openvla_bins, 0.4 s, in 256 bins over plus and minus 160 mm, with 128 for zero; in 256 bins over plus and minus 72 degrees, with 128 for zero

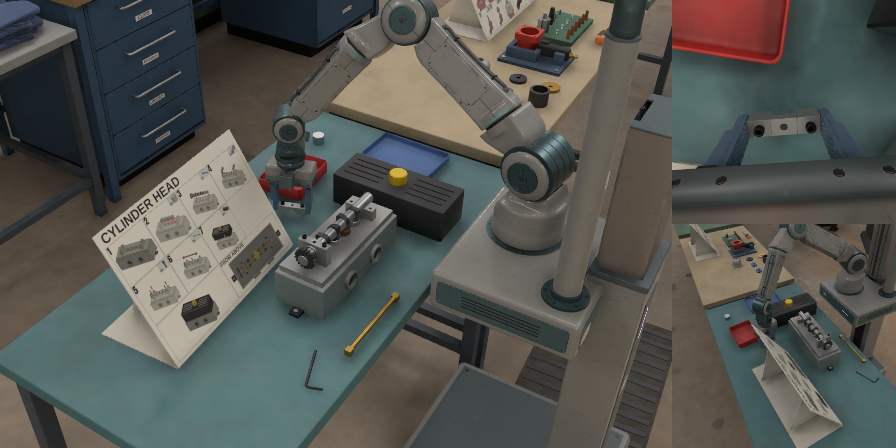R -103 -43 1867, 0 79 61, 97 14 -18, 67. Camera 1144, 0 -79 -61

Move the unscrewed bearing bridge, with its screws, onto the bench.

129 136 132 129 128 128 133
